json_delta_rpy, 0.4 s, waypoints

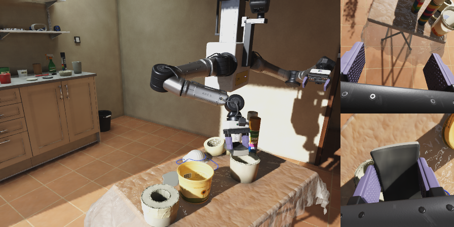R 278 -540 892, 27 -27 -92, -71 -71 0, 57. L 467 80 1063, -14 -78 -60, -99 17 2, 94. Base. Camera 555 -1397 1308, -56 77 -31, 81 58 0

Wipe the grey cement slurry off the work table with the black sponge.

{"right": {"position": {"x": -89.3, "y": -40.1, "z": -2.2}, "rotation": {"roll": 0.6, "pitch": 0.4, "yaw": -8.2}, "grip": 0.60}, "left": {"position": {"x": 0.0, "y": -0.1, "z": -0.4}}}
